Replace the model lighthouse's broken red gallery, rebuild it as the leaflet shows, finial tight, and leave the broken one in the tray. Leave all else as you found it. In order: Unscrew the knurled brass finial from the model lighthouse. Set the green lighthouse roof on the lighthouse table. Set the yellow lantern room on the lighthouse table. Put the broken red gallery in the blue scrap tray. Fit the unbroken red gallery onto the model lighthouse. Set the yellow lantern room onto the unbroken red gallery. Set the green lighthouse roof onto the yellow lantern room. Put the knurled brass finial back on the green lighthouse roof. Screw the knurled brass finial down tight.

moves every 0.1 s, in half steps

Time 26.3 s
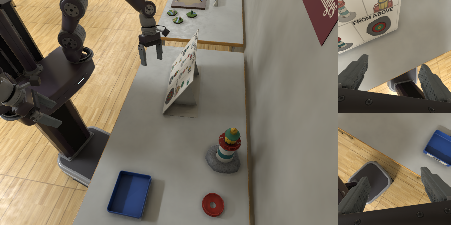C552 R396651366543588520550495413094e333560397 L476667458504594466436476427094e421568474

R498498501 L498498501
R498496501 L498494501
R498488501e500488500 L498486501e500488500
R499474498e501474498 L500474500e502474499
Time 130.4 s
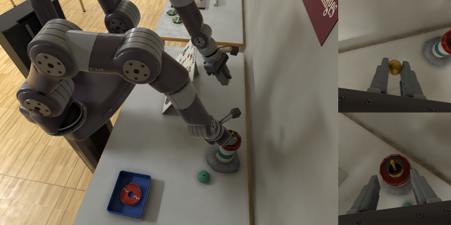C552 R549674357550579536559500419062e484568338 L557658413552585491450521416024e484555426

R465550469498494502500
R464570467498492500500
R462580465498492500500
R460586464498494500500
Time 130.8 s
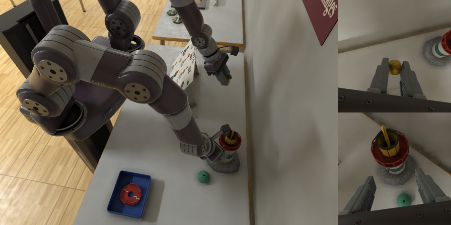C552 R541689349547580538563500423074e484579332 L557658413552585491450521416024e484555426

R460584464500494500500
R464582467500494500500
R472578473498494500500
R480570482
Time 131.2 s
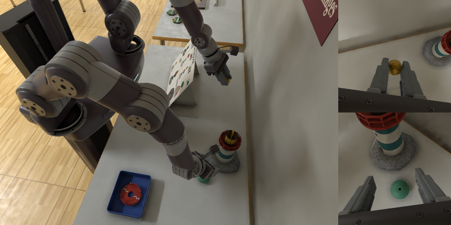C552 R534707343544580541567500426074e485595325 L557658413552585491450521416024e483555426

R487560488
R492546493498500500500
R496534499
R498518500
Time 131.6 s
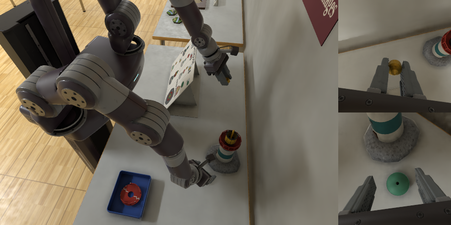C552 R532718341544580541568500427074e485606324 L557658413552585491450521416024e483555426

hold
hold
hold
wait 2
R500498500
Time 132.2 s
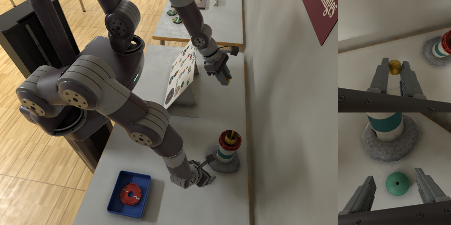C552 R532719341544580540568500426074e485606324 L557658413552585491450521416024e483555426

hold
hold
hold
R498514500500500500494
R500530500
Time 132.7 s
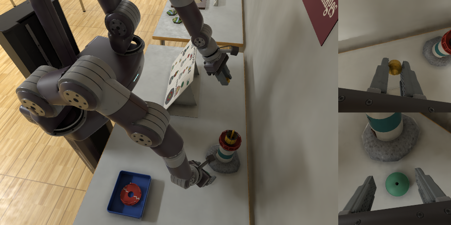C552 R532720341544580540568500426067e485608324 L557658413552585491450521416024e483555426

R498536500
R498536500
R498530500
R498520500
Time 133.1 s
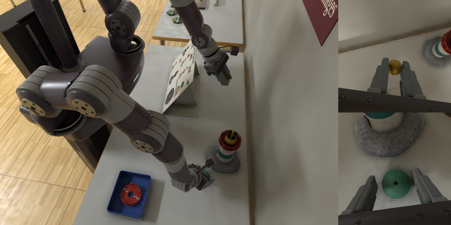C552 R532728341544580540568500426068e485616324 L557658413552585491450521416024e483555426

hold
hold
hold
R498500500500500500477
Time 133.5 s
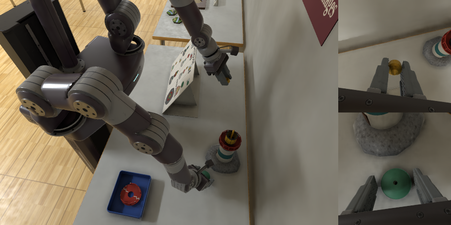C552 R532730341544580540568500426068e485617324 L557658413552585491450521416024e483555426

hold
hold
hold
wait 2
R500478500
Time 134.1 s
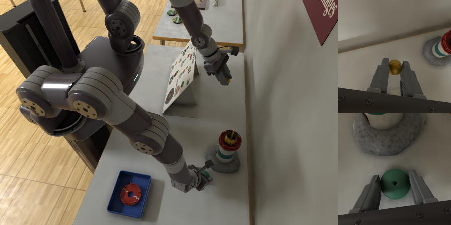C552 R532730341544580540568500426052e485617324 L557658413552585491450521416024e483555426

R500456500
R501436504500500500500
R504422509502502500500
R511410514502504500500
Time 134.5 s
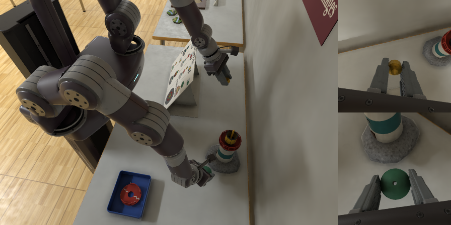C552 R533717342545580540567500426052e485604325 L557658413552585491450521416024e483555426

R518402519500506500500
R521400520500506502500
R521400522502506502500
R521400522502506500500
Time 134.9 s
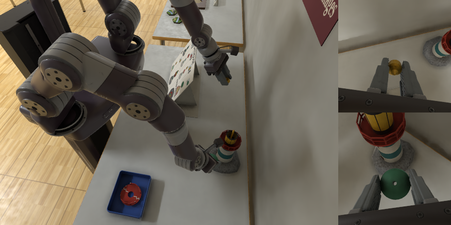C552 R538696346546580537563500422052e484585330 L557658413552585491450521416024e484555426

R521400520500506500500
R521400520500504502500
R523402522502504502500
R526416527502504500500
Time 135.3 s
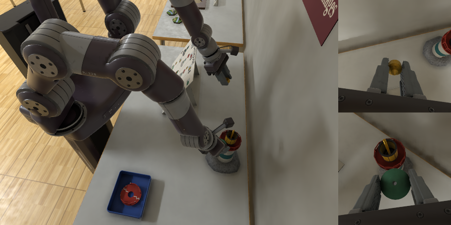C552 R542677350548581535560500420052e481567334 L557658413552585491450521416024e484555426

R531436530500504500500
R543458540
R551478548
R546498543
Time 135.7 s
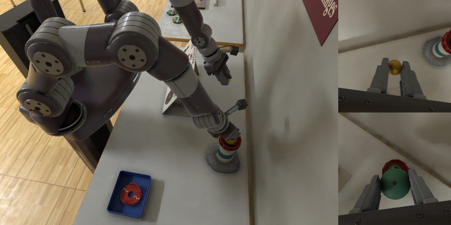C552 R553665359548581534558500419052e484561341 L557658413552585491450522416024e483555426

R536512533
R522520518
R508524507
R500514500
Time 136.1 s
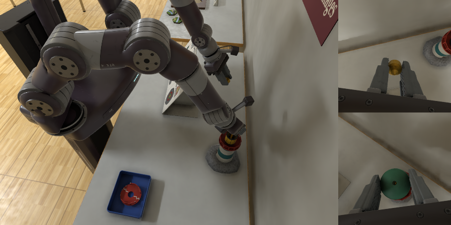C552 R558670364548581534558500419052e488567343 L557658413552585491450521416024e483555426

hold
hold
hold
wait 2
R496500499
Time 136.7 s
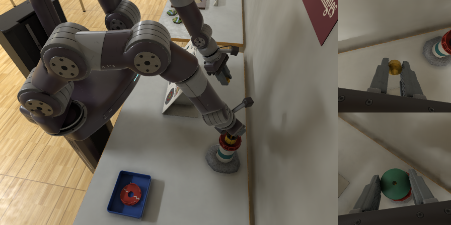C552 R558670364548580534558500419052e488568343 L557658413552585491450521416024e483555426

hold
hold
hold
R498500498
R498504498
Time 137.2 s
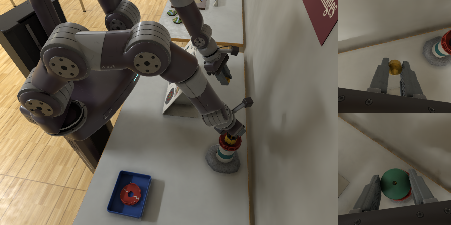C552 R558670364548580534558500419052e488568343 L557658413552585491450521416024e483555426

R498508498
R498508500
R498508500
R496508499
